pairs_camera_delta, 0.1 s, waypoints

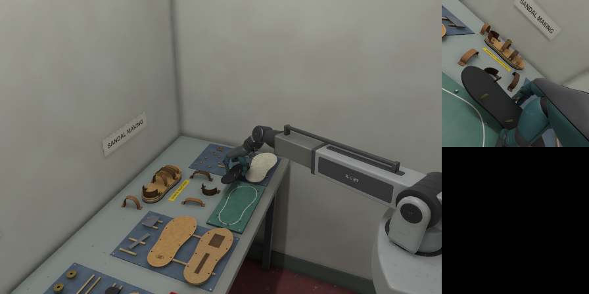R 61 105 1561, 0 86 52, -92 -20 34, 57, tips 15 9 123, 24 79 123, 6 82 123, -8 28 64, -17 31 57. Base. Camera 1758, 0 -86 -51

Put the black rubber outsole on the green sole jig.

position x=+0 y=+48 z=-80 rotation rx=-0.4 ry=+0.0 rz=-0.2 grip=-14 thumb thumb_x=+2 thumb_y=+16 thumb_z=-2 index index_x=-1 index_y=-14 index_z=-1 middle middle_x=+0 middle_y=-3 middle_z=-1 ring ring_x=+0 ring_y=+0 ring_z=-1 little little_x=+1 little_y=+0 little_z=+1 | base forward=+1 left=+0 turn_left=+0.1
